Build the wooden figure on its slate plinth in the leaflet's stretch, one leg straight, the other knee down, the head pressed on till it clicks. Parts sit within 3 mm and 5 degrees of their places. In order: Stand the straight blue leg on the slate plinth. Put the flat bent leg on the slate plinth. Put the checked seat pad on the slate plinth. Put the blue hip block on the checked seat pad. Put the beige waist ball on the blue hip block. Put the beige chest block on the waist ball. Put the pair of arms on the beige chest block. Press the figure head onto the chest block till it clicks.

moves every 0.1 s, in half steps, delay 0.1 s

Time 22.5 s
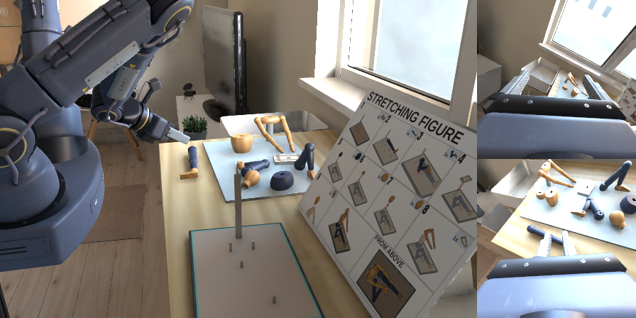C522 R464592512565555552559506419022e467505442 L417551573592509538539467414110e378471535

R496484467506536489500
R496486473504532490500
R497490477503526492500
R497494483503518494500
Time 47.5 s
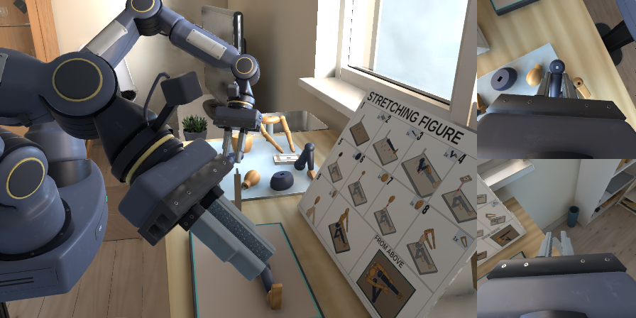C522 R505561333572561468459501409017e386511346 L492600490484585450404500529022e436514549

L458482463486464503500e455474519
L461484463484464501500e456472512
L462484462486464500500e455472511
L463486463486464500500
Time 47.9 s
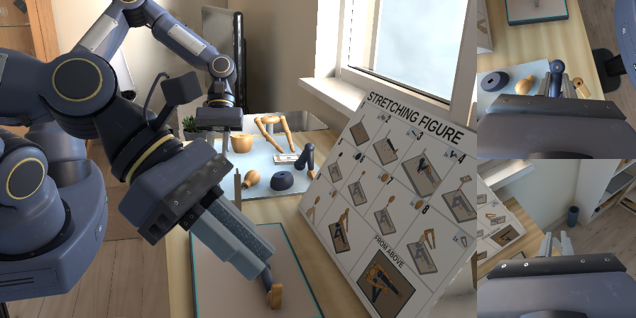C522 R505561333572561468459501409017e386511346 L485597483496580440400500507022e429510551

L465486462486464500500
L469488463487464498500
L472490463489464497500
L472492463490462496500
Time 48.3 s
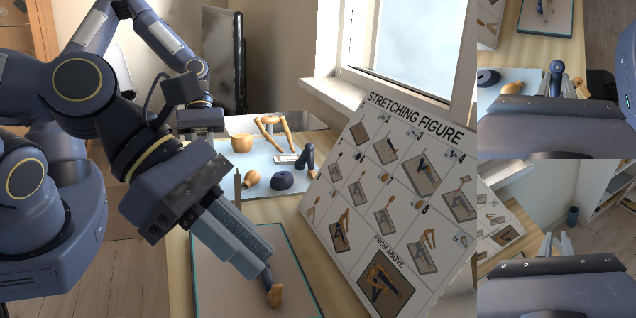C522 R505561333572561468459501409017e386511346 L479595475512574434402500482022e421505552

L473492464492462497500
L476494464492462497500
L479496462493462496500
L483498463494462497500
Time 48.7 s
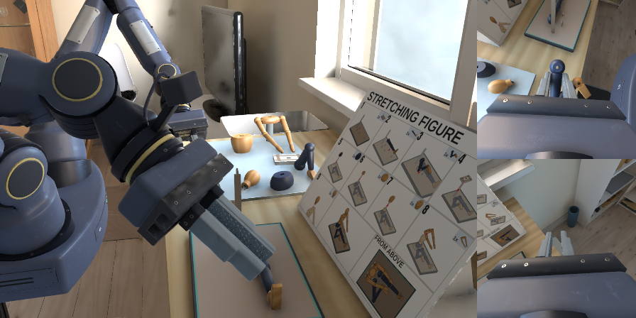C522 R505561333572561468459501409017e386511346 L473594466534569436412500453022e418501550

L486496463497462497500
L488498465499462499500
L490498465499462499500
L496498465500462500500
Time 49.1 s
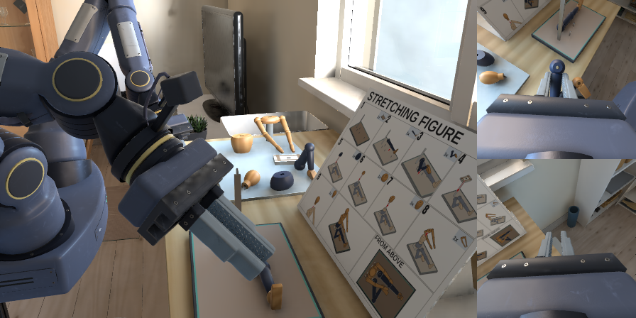C522 R505561333572561468459501409017e386511346 L471593460549567444425500433022e421499544

L499500465501460501500
L502498465501462501500
L502500465503462503500
L504500465504462504500
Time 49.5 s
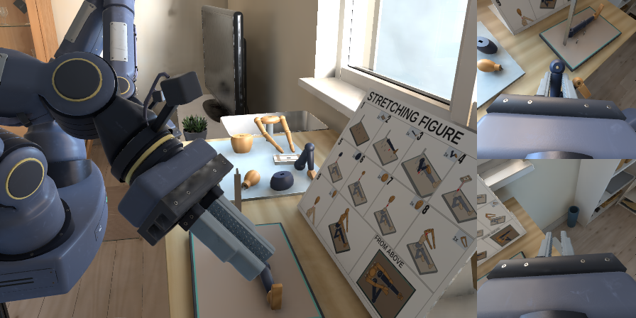C522 R505561333572561468459501409017e386511346 L471593451563568462449499414022e430497525

L506500466503462506500
L507500465501462507500
L507500465503462509500
L510500465503462509500
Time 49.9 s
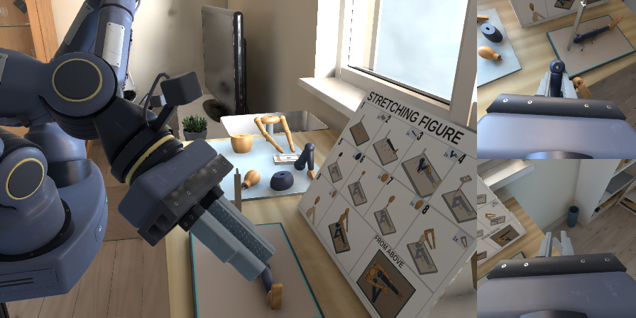C522 R505561333572561468459501409017e386511346 L472594445568571479471500404022e434497513

L510500465501462510500
L512500463501464510500
L513498462500462511500
L513500462499464510500
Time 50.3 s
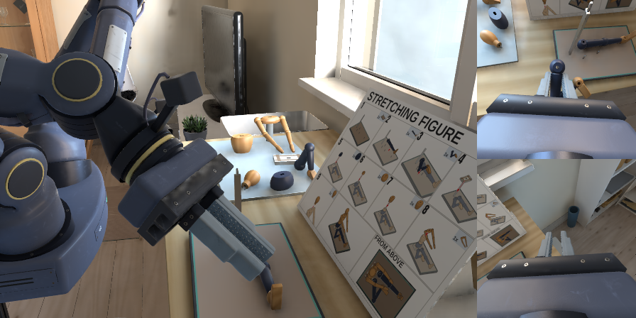C522 R505561333572561468459501409017e386511346 L475594437565576499498500400022e438501499

L514500463497464511500
L514500463497464511500
L514500463497464511500
L516500462494464511500
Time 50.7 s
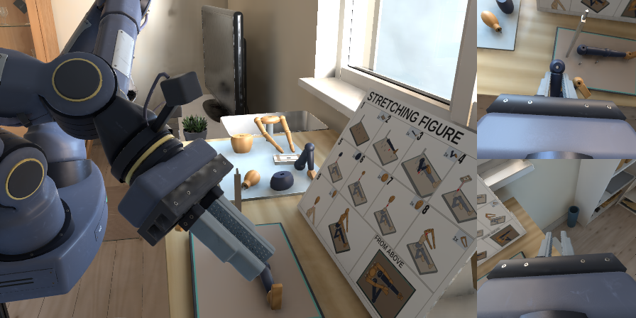C522 R505561333572561468459501409017e386511346 L478594429557581514524500403022e441506488

L516500462494464511500
L516500462494464511500
L516500459494464511500
L516500459491464511500
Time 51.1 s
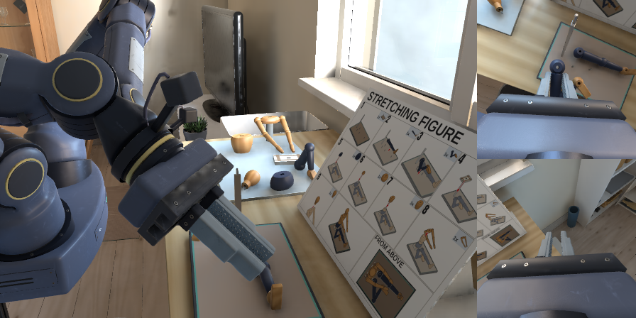C522 R505561333572561468459501409017e386511346 L482595421545586525548500412022e444513478

L516500459490464510500
L514504460490464510500
L513508459491466508500
L512516466491472506500
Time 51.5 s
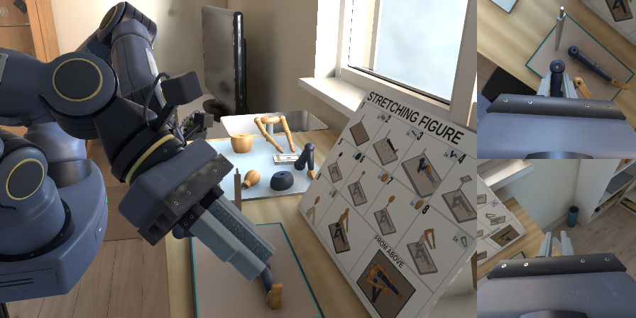C522 R505561333572561468459501409017e386511346 L485595412530591529569500427022e445522468

L509520472493478504500
L507524484494486503500
L501522493497492500500
L499514499
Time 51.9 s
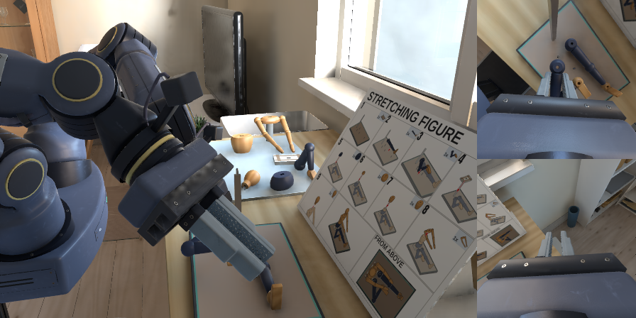C522 R505561333572561468459501409017e386511346 L488600406522593529580500440022e446531461

hold
hold
L499498501
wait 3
L507504513
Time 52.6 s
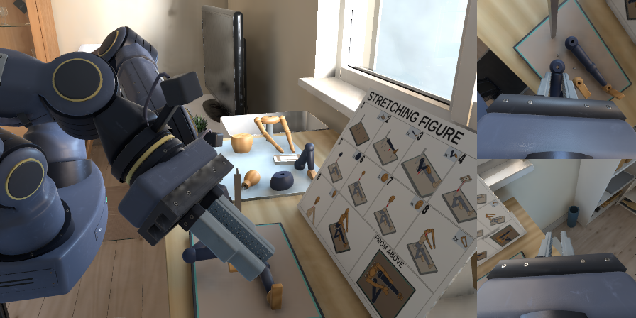C522 R505561333572561468459501409017e386511346 L488602406522593529581500441022e446532461

L515512524
L521518530500498500500
L518520527
L511520517
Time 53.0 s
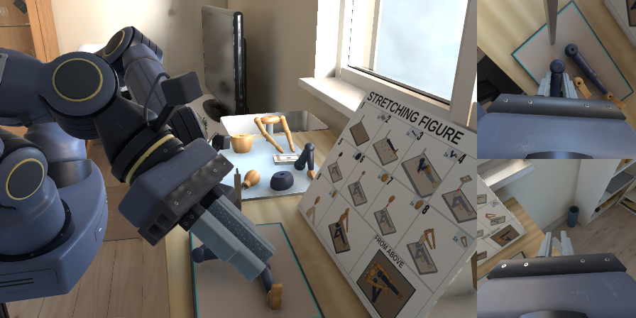C522 R505561333572561468459501409017e386511346 L491605410521593529581500441022e448532463

L503520509
L497520503
L497518500
L499518501
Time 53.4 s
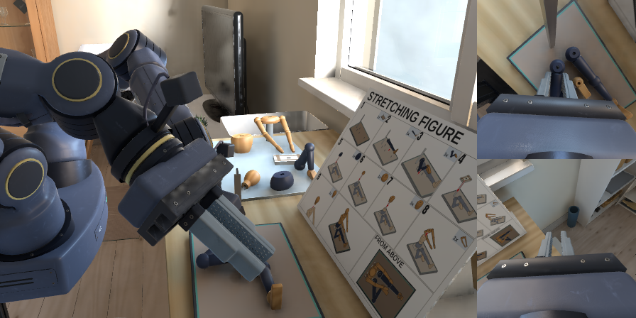C522 R505561333572561468459501409017e386511346 L492610412521593529581500441022e450534464

L499514501
hold
hold
hold
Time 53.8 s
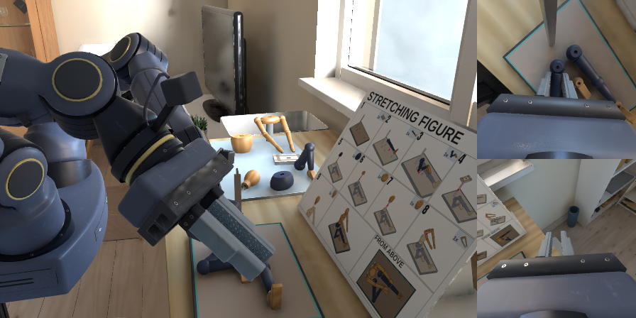C522 R505561333572561468459501409017e386511346 L492612412521593529581500441022e450535464

L499498501500500500513
hold
hold
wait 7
L497478503
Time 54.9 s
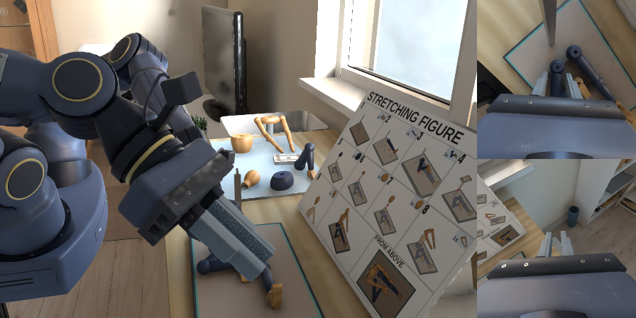C522 R505561333572561468459501409017e386511346 L492612412521593529581500442035e450535464

L497456503
L497426500
L497406500
L499392501
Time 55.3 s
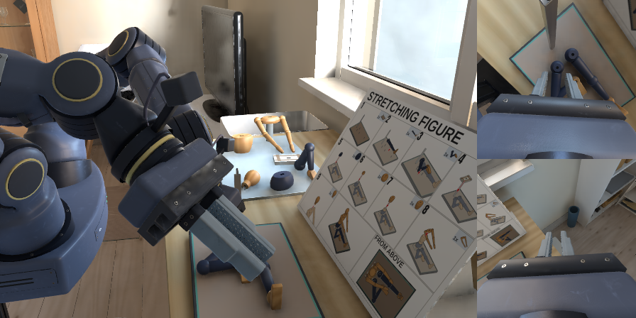C522 R505561333572561468459501409017e386511346 L492604412521593529581500442035e449531465

L500388506500502500503
L506394520501510499500
L511400537501520499506
L518424555503530497500
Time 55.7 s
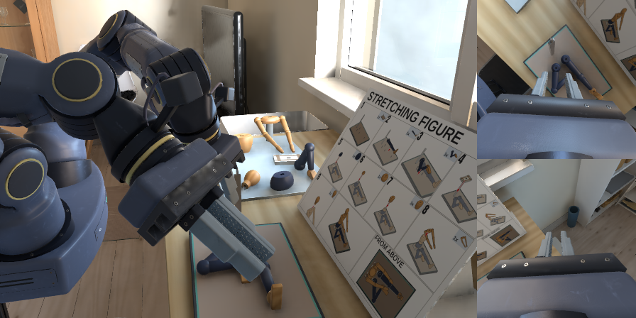C522 R505561333572561468459501409017e386511346 L493579414523593529578500438035e445520469

L522454562503536497510
L525476568503538497500
L524488567503538497503
L524494567503538497500
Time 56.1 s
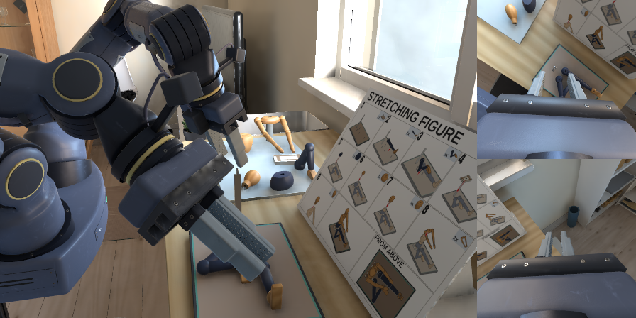C522 R505561333572561468459501409017e386511346 L498571426531592523560500420048e446512486

L524496567504538496504
L524498567501538496500
L522498565501538496503
L525498568501538496500
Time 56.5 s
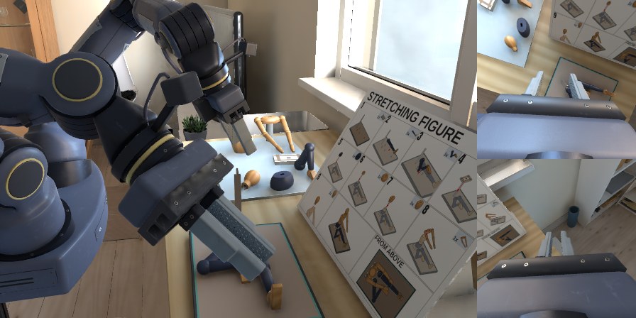C522 R505561333572561468459501409017e386511346 L503570438538591517540500408052e445508498

L522498562501538496504
L522498565500538497500
L521498567500538497504
L522498565499536496500
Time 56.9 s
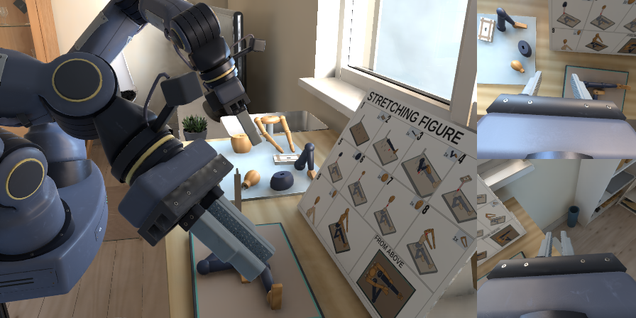C522 R505561333572561468459501409017e386511346 L508570453544590504510500400063e442505519

L522498565500538494503
L522498565500538494500
L521500564499538496504
L521504564499538496500
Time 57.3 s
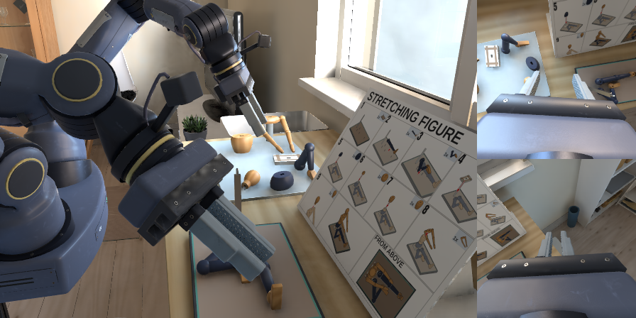C522 R505561333572561468459501409017e386511346 L513570466547588492483500401070e438507534

L521508567499538496503
L521510567499538496500
L519514565499538496504
L519518562497538497500
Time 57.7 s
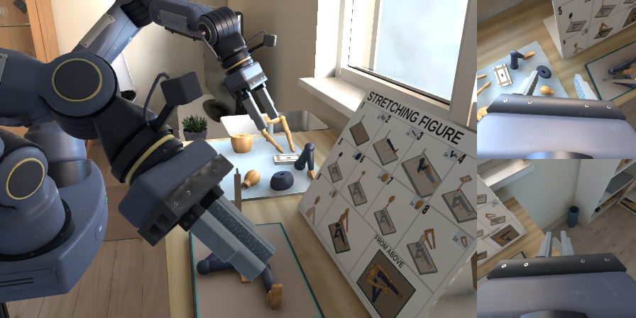C522 R505561333572561468459501409017e386511346 L517572478546587480460500408073e436511545

L519522565497540497503
L519524565497540497500
L518528564499538496504
L518530564497538497500
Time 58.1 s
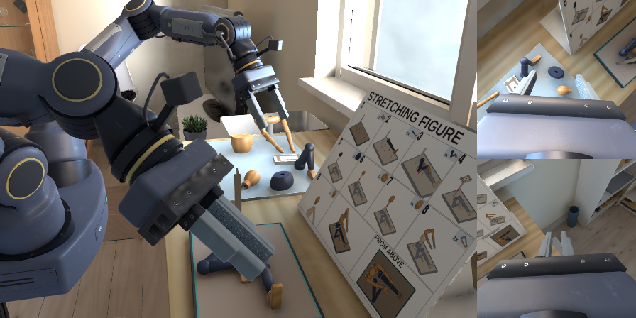C522 R505561333572561468459501409017e386511346 L521576490540585467437500423080e435521557

L518528564496538496503
L518530564496538496500
L517530562497538497504
L517532565497538497500
